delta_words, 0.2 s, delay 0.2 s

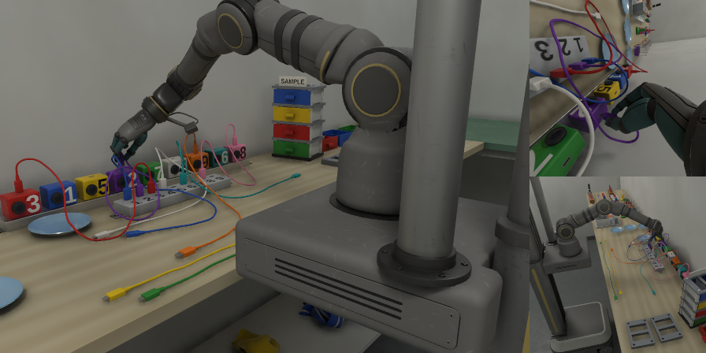R -316 231 1008, -46 81 37, -61 2 -79, 2, tips 14 29 105, 13 51 105, 6 37 56. Base. Camera 326, 0 26 96, 100 0 0

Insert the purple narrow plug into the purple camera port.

R down 6 away 1 tipaway 0 close 2t500506499i500495499m500500499 B500500500
